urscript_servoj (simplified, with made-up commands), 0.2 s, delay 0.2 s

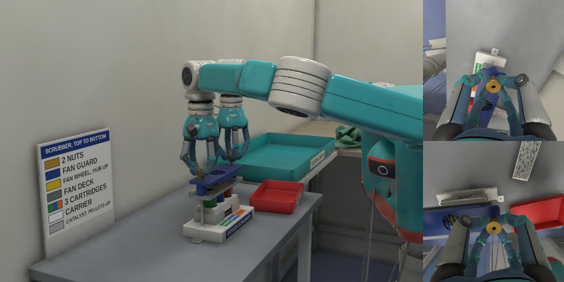R joints 97 35 -65 83 97 -100 -126, 485 -69 965, -1 0 -100, -96 -27 1, 20, tips 0 -17 123, 18 0 122, 0 17 122, -16 0 122. L joints 109 33 -86 65 -70 89 91, 550 84 967, 1 0 -100, 79 61 1, 20, tips 0 16 122, 16 0 123, 0 -17 123, -16 0 123. Torso joints 342. Base. Camera 446 1161 1251, 7 -98 -20, -100 -7 -1
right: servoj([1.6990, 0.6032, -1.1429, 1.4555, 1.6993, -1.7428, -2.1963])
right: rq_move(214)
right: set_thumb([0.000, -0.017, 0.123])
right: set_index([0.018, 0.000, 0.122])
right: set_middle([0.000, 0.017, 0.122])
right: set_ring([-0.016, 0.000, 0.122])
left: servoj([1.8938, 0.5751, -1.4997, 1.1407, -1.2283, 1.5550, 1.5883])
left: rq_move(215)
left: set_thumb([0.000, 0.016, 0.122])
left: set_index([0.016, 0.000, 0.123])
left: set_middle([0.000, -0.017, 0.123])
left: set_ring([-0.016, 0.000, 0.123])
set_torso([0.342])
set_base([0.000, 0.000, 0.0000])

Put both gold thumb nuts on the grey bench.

right: servoj([1.7069, 0.6075, -1.1397, 1.4568, 1.7041, -1.7486, -2.1418])
right: rq_move(245)
right: set_thumb([0.000, 0.005, 0.109])
right: set_index([-0.010, 0.001, 0.103])
right: set_middle([0.000, -0.014, 0.100])
right: set_ring([0.014, 0.001, 0.101])
left: servoj([1.8976, 0.5735, -1.4908, 1.1328, -1.2269, 1.5684, 1.5294])
left: rq_move(246)
left: set_thumb([0.000, 0.002, 0.114])
left: set_index([-0.007, 0.000, 0.110])
left: set_middle([0.000, 0.006, 0.110])
left: set_ring([0.008, 0.000, 0.109])
set_base([0.000, 0.000, 0.0002])
